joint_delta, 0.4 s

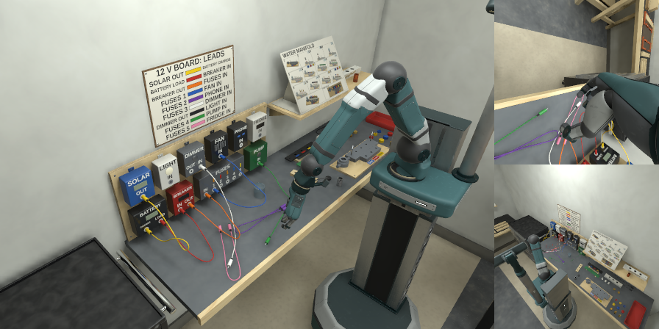R joints 28 26 120 11 -68, 473 -248 1051, -16 -54 -82, 81 41 -43, 44, tips 15 7 120, 15 87 121, 6 43 74. Torso joints 777. Base. Camera 1275 307 1951, -60 -56 -57, -68 73 0

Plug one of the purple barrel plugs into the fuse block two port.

R530510515475584501t500500500i500500500m500500500 B500500500
